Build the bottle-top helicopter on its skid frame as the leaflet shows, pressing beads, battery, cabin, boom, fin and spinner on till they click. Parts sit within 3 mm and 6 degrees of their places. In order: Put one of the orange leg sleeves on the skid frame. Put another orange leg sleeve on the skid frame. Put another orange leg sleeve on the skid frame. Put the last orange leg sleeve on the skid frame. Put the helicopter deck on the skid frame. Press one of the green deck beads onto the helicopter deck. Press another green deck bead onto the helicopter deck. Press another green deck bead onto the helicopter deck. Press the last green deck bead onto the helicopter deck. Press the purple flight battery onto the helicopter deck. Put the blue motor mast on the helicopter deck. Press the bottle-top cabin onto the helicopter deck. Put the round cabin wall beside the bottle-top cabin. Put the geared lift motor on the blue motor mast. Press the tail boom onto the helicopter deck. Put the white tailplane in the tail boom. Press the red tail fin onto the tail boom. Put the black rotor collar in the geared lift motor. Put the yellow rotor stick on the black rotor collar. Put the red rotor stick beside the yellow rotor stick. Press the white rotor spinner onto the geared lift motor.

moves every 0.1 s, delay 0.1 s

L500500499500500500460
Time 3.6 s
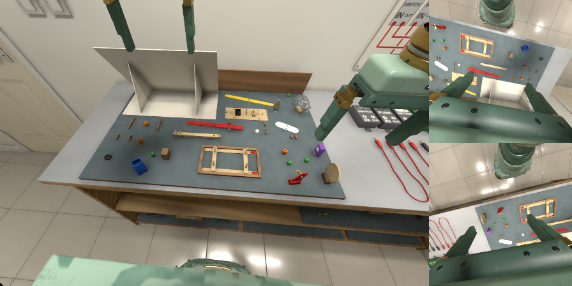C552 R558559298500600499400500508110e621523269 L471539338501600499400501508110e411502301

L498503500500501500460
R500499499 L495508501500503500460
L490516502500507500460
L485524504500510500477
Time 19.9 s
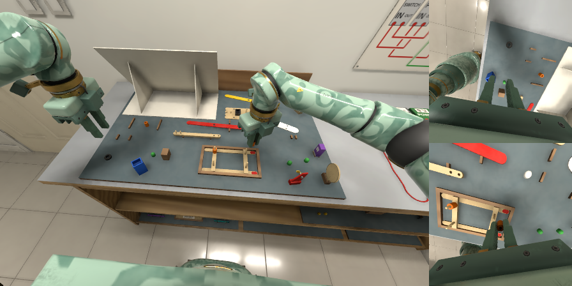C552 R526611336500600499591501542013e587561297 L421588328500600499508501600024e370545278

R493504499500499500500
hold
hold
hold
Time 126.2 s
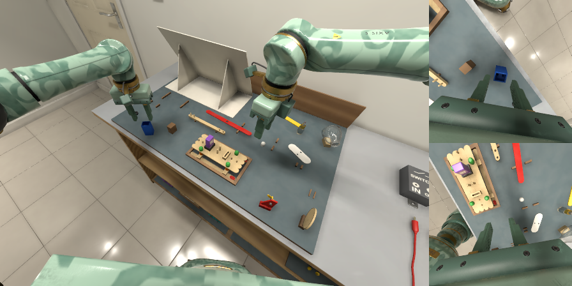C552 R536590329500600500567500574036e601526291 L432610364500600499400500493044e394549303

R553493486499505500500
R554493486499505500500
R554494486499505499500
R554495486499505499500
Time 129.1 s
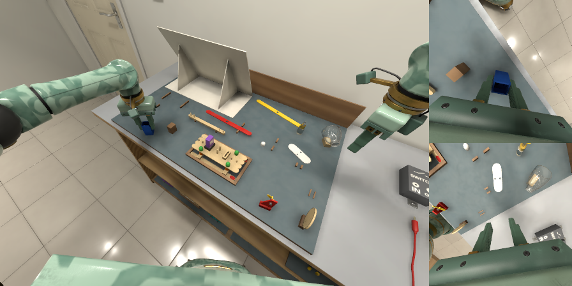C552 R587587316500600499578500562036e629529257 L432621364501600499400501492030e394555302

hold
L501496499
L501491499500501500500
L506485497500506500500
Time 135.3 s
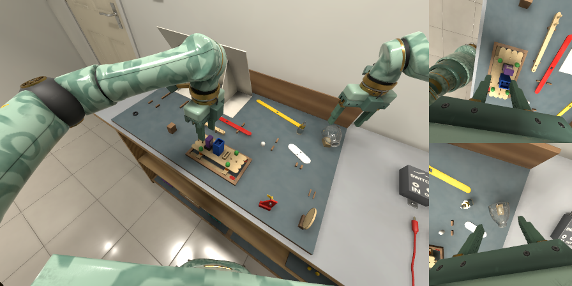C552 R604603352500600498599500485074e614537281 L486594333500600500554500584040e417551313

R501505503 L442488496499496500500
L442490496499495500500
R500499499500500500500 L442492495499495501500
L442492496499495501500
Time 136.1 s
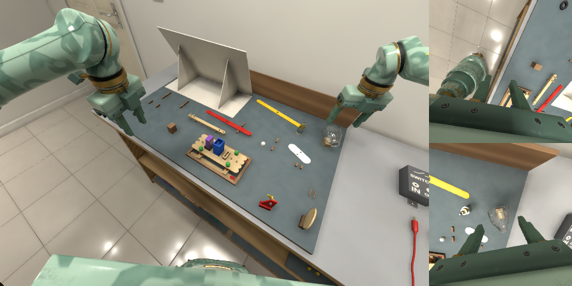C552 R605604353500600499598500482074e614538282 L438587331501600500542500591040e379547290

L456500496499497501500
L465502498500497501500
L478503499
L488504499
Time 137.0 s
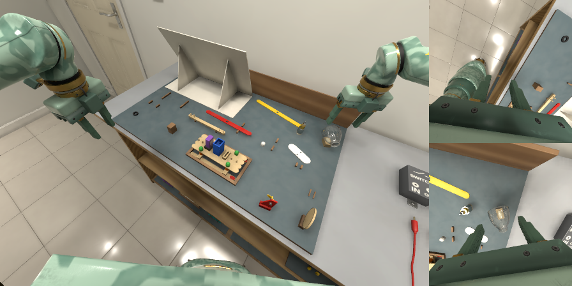C552 R605604353500600499598500482074e614538282 L421588330500600499538501592040e370546279

R498510501
R498516501501500501500
R499519500
R500522499
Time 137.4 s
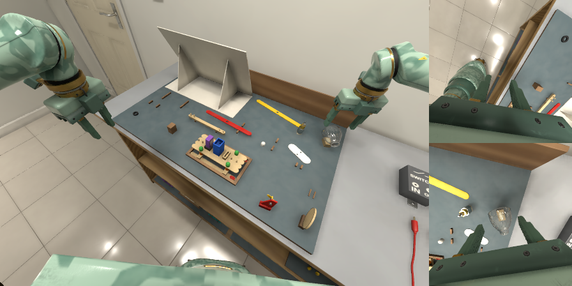C552 R604609353499600500598501482074e613541282 L421588330500600499538501592040e370546279

R500522500500500500500
R500520500
R500515500
R500509500
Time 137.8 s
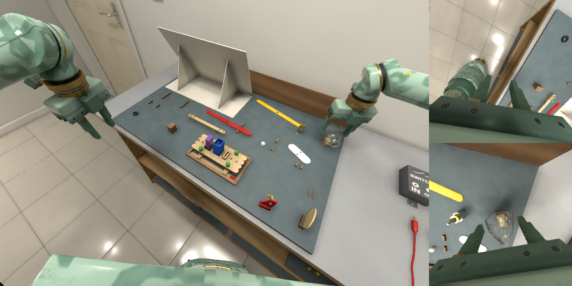C552 R604618353499600500598501482074e612546283 L421588330500600499538501592040e370546279

R500505499
hold
hold
hold
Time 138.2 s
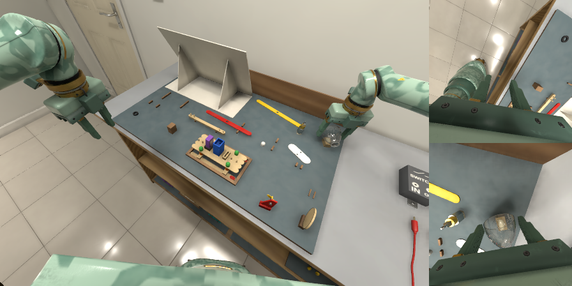C552 R604620353499600500598501482074e612547283 L421588330500600499538501592040e370546279

R500500500500500500460
R500500500500500500460
R499500499500500500460
R500499499500500500490
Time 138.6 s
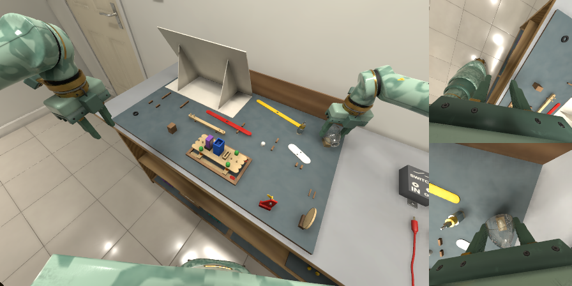C552 R604620353499600500598501482051e612547283 L421588330500600499538501592040e370546279

R499496499500500500490
R498491499500499500490
R491487498500497500490
R480485494500493500500
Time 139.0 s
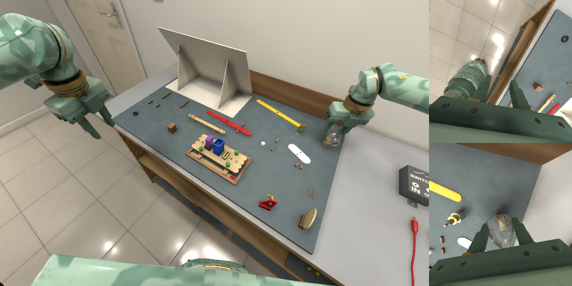C552 R603618353499600500599501483050e612546283 L421588330500600499538501592040e370546279

R467485490500489500500
R456486487500485500500
R449488486500482500500
R446490485499481501500
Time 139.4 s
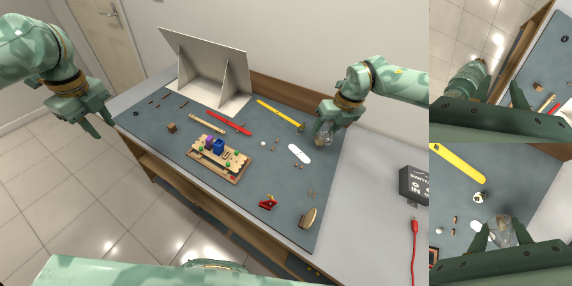C552 R585612348500600500600500505050e613541282 L421588330500600499538501592040e370546279

R447492485499481501500
R445492485499481501500
R446492485500481500500
R446492485500481500500
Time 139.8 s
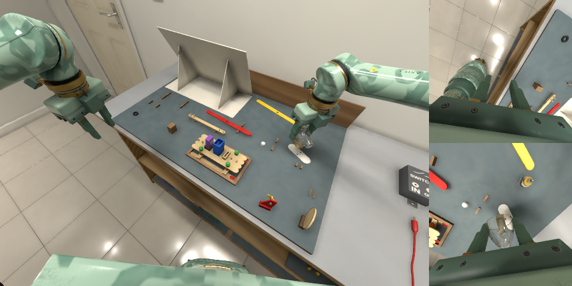C552 R562608341500600500594500533050e608539287 L421588330500600499538501592040e370546279

R446493485500481500500e478492517
R447493485499482501500
R446493484499482501500
R447493485500482501500
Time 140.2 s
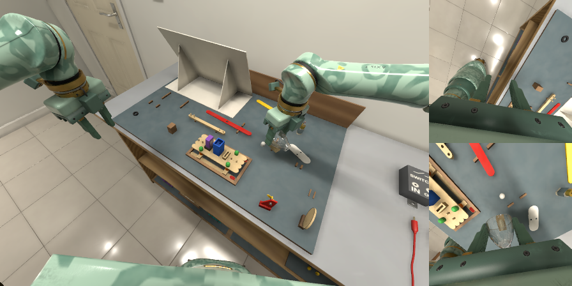C552 R539605335500600499582500558050e598536294 L421588330500600499538501592040e370546279

R448494485500482500500
R450495486500482500500
R455497487500484501500
R465500490500488501500
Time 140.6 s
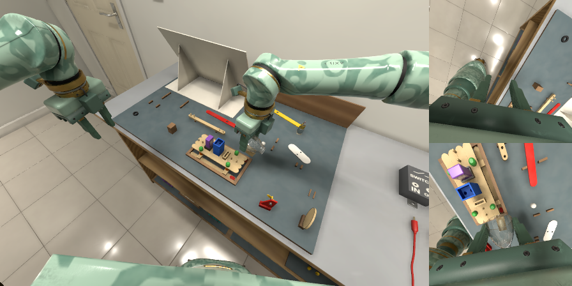C552 R518603329500600499564500577050e584534301 L421588330500600499538501592040e371546279

R476503492500491500500
R486504495500495500500
R493504498
R498502499500499501490
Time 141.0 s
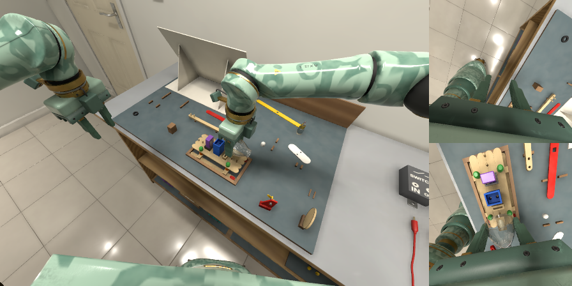C552 R511605326500600499557501582054e578535303 L421588330500600499538501592040e371546279

R500500500500499501490
R501499500500500500490
R500499499500500500490
R500500499501500500490
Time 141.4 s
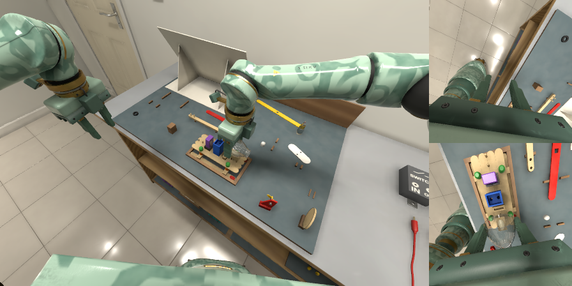C552 R511605326500600499557501582057e578536303 L421588330500600499538501592040e370546279

R500500500500500500490
hold
hold
hold
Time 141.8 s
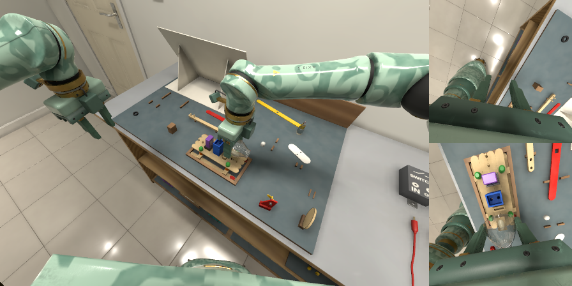C552 R511605326500600499557501582058e578536303 L421588330500600499538501592040e370546279

R501500499
R501502499501501500500
R501504499
R500505499
R500505500
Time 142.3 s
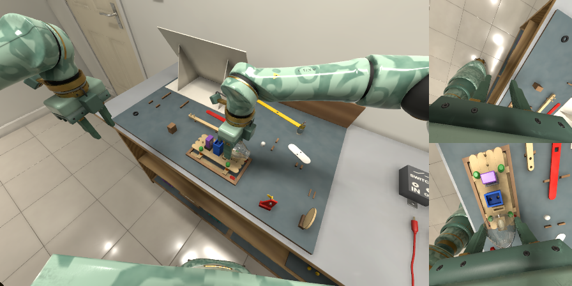C552 R511607326500600500557500582059e578536303 L421588330500600499538501592040e370546279

R500505500
R500505499
R500505499
R500504499
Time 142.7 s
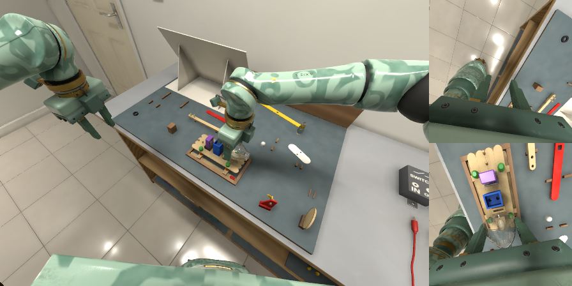C552 R511609326500600500557500582059e578538303 L421588330500600499538501592040e370546279

R500504500
R501504500
R501504500
R500504499
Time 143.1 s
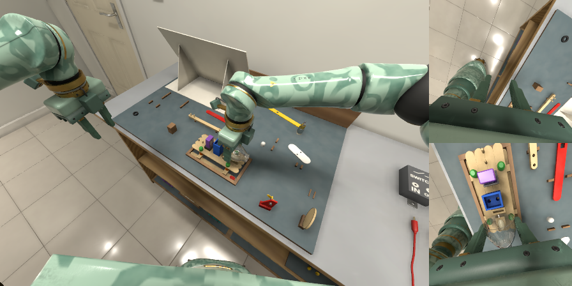C552 R511611326500600500557500582059e578539303 L421588330500600499538501592040e370546279

R500503499
R500504499
R500506500
R500507500
R500508499
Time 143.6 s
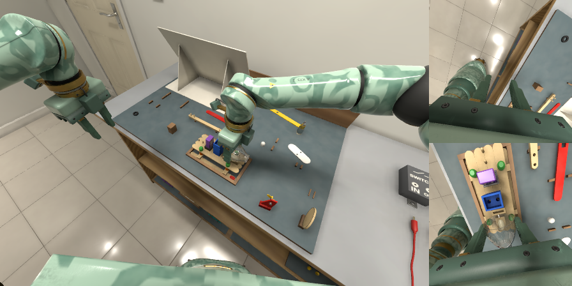C552 R511612327500600500557500582059e578539303 L421588330500600499538500592040e370546279

R501509499
R501510499
R500500500
hold
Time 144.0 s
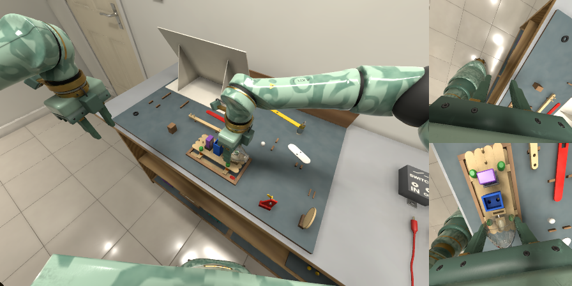C552 R511612327499600500557500582059e578540304 L421588330500600499538500592040e370547280

hold
R501500499
hold
hold
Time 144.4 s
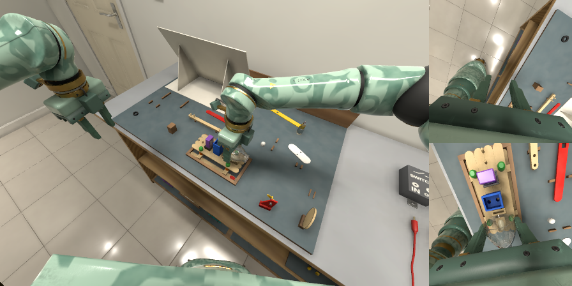C552 R511612327499600500557500582059e578540303 L421588330500600499538501592040e370546279

R500500500500500499511
R500500499
hold
hold
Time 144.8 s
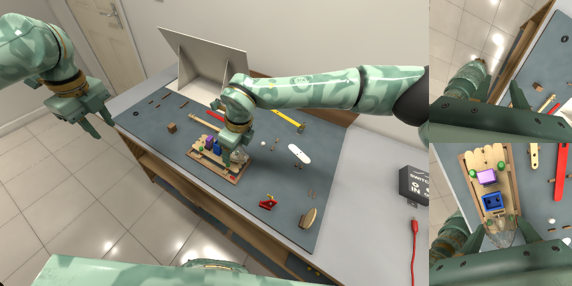C552 R511612326500600500557500582070e577539303 L421588330500600499538501592040e370546279

hold
R501496500
R500489500
R500480499
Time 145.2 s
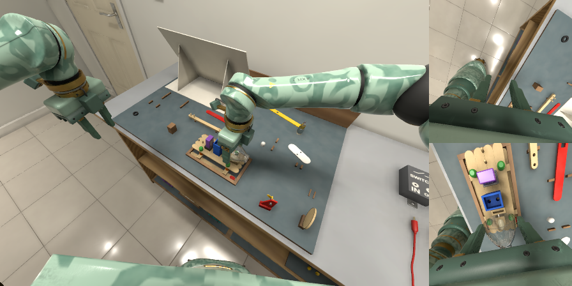C552 R511610326500600500557500582070e578538303 L421588330500600499538501592040e370546279

R500470499
R512467498500502500500
R530469496500504500500
R545475493500505500500
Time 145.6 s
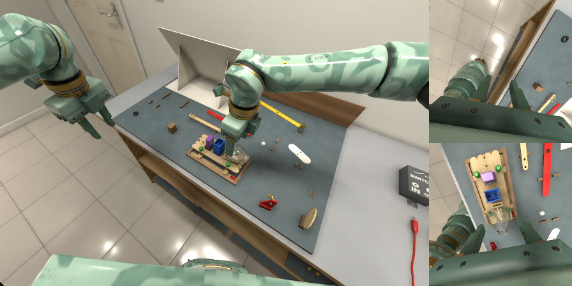C552 R517597326500600500560500580070e584530300 L421588330501600499538501592040e371546279

R552482492499506500500
R555487491499506499500
R556490491499506499500
R556490491499506499500
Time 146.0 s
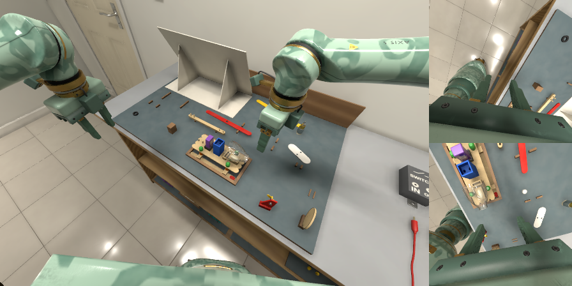C552 R540591322500600500566500575070e603526289 L421588330501600499538501592040e370546279

R557491491499506499500
R557492491499506499500
R557492491500506499500
R556493491500506499500
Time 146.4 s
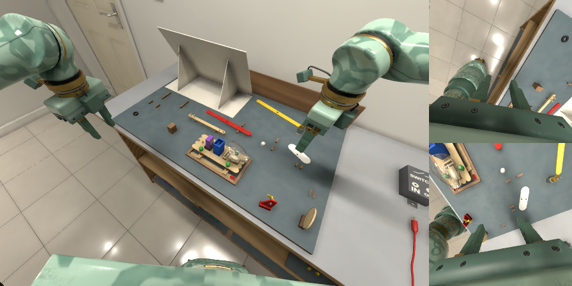C552 R560587320500600500572500570070e615525278 L421588330501600499538501592040e370546279

R554495491499506499500
R547497492499506499500
R538500494500505499500
R527503496
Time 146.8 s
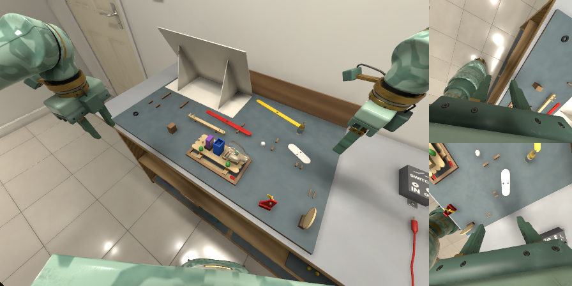C552 R581585316500600499577500563070e626527262 L421588330501600499538501592040e370546279

R516504497
R507503498499501500500
R503502499
hold
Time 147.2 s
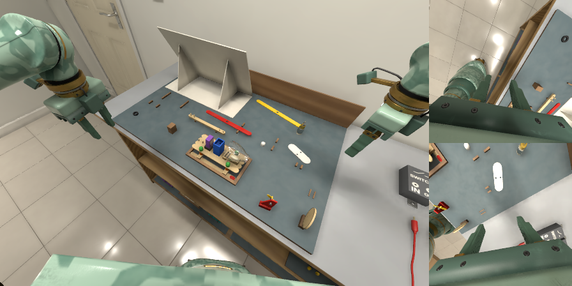C552 R587587316500600499579500562070e629529257 L421588330500600499538501592040e370546279

hold
hold
B500499496
B499497485
B499495471
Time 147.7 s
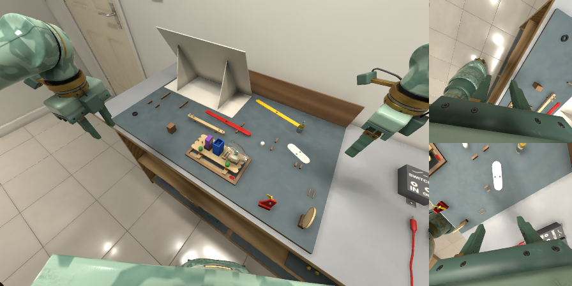C552 R587587315501600499579500562070e629529257 L422588330501600499538500592040e371546279

B498493457
B497491445
B497490437
B496488429
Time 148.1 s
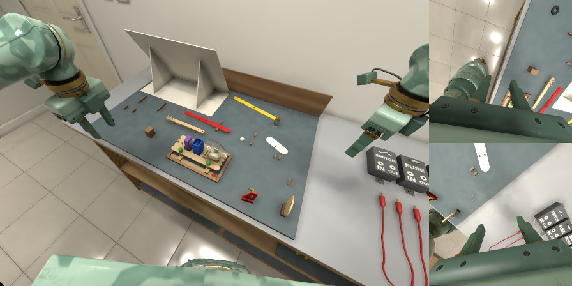C552 R587587315501600499579500562070e629529257 L421588330501600499538501592040e371546279

B496487425
B496487425
B496488429
B497489436
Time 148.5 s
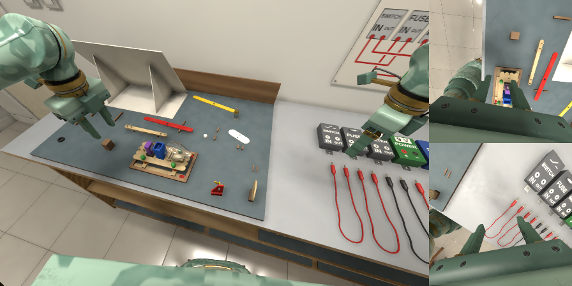C552 R587587315500600499579500562070e628529257 L421588330500600499538501592040e370546279

B498491445
B498493456
B498495470
B499497485
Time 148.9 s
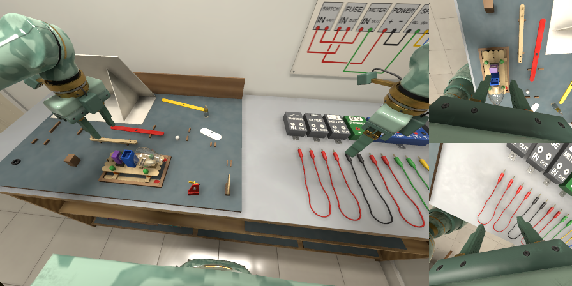C552 R587587316500600499579500562070e628529257 L421588330500600499538501592040e370546279

hold
hold
hold
hold
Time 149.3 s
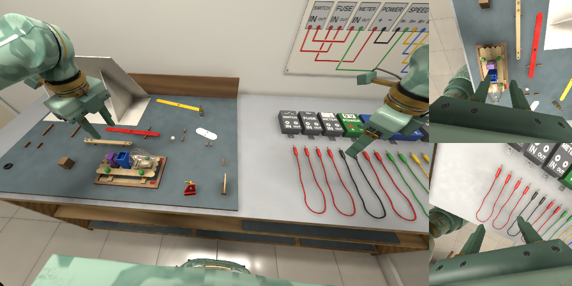C552 R587587315500600499579500562070e629529257 L421588330500600499538501592040e371546279

R500495497 L506500497500499500534
R499492496 L513501496
R499497497 L522503493500498500500
R500505499 L531504490500497500500
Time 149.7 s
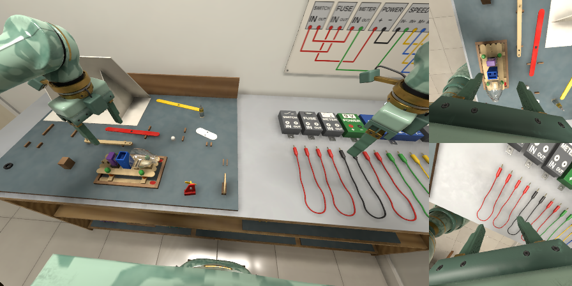C552 R587585315501600499579500562070e629528256 L427589328500600499537501593074e372547282

R501506499 L541505487500495500500
L549506485500495499500
L552507484500495499500
L552507484500494499500
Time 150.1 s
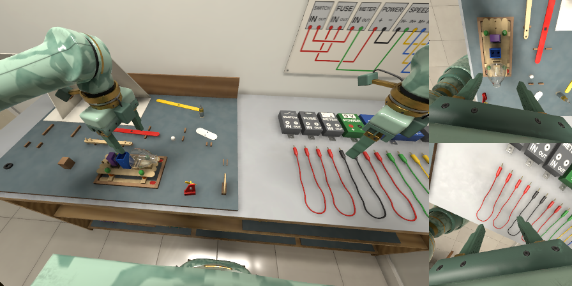C552 R587587314501600499579500562070e629529256 L443591323500600499531501595074e377547289

L552506484500494499500
L553506484500494499500
L552506484500495499500
L552507483500495499500e544503525
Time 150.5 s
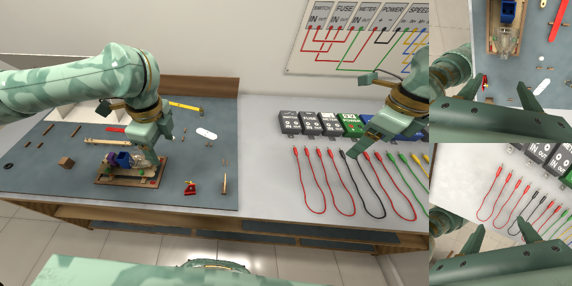C552 R587587314501600499579500562070e629529256 L468595315500600499521501598074e396547305

L551507484500494499500e547505522
L552508484500494499500
L550508485500495499500
L547509485500495499500
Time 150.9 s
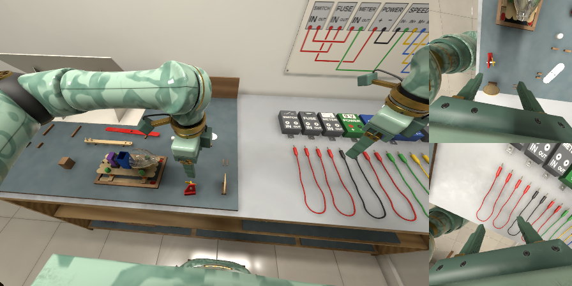C552 R587587314501600499579500562070e629529256 L490598308500600499513501599074e417548313

L538509488500496499500
L529509491500497499500e529509503
L518508495
L509507497500499499500
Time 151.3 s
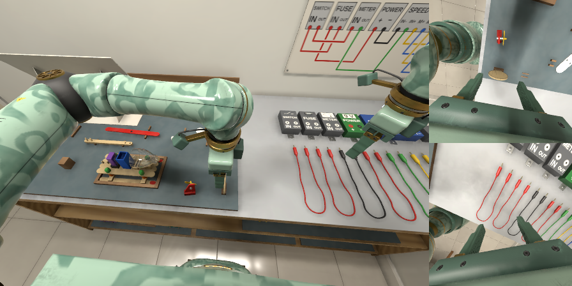C552 R587587314501600499579500562070e629529256 L502602304500600499508501600074e429550315

L503503499
L501501499
hold
hold
L498504499
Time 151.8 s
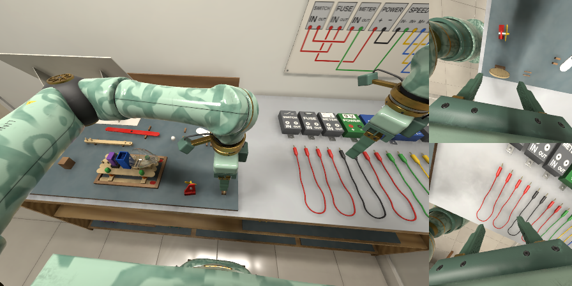C552 R587587314500600499579500562070e629529256 L504603304501600499508501600074e431552315

L497510499
L498517499
L499521499
L499524499
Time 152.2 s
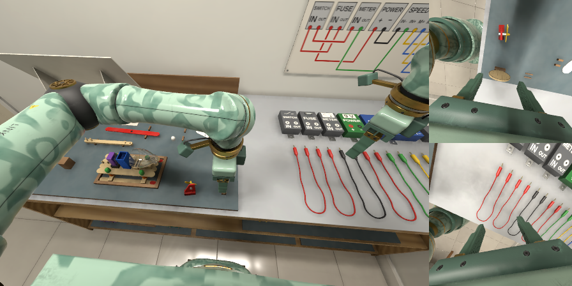C552 R587587314500600499579500562070e629529256 L503609304501600499508501600074e431557314

L499524499
L499520499
L500516499
L500511499
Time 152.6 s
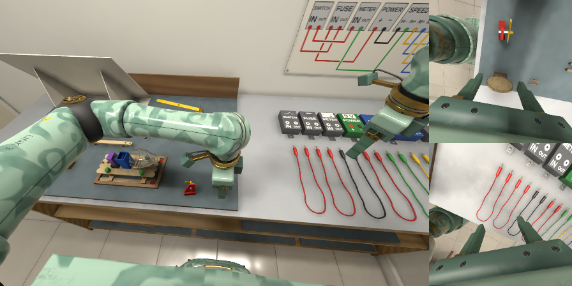C552 R587587314500600499579500562070e629529256 L503618303501600499508501600074e430563313

L500506500e501508498
Le501505499
hold
hold
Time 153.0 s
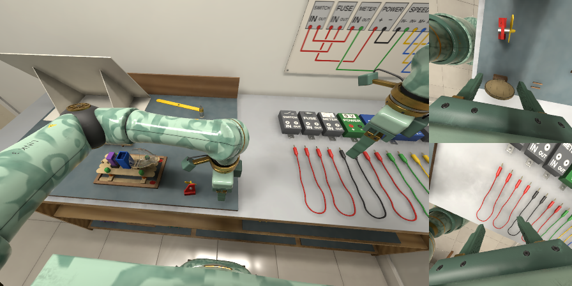C552 R587587314500600499579500562070e629529256 L503620303501600499508501600074e430565312

hold
hold
L500500499500500500460
L500500499500500500460
L500500499500500500460
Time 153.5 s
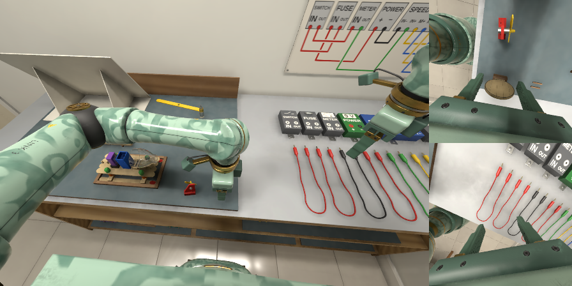C552 R587587314500600499579500562070e629529256 L503620303501600499508501600058e430565312

L500499500500500500490
L500498500500500500490
L500493500500500500490
L499487499
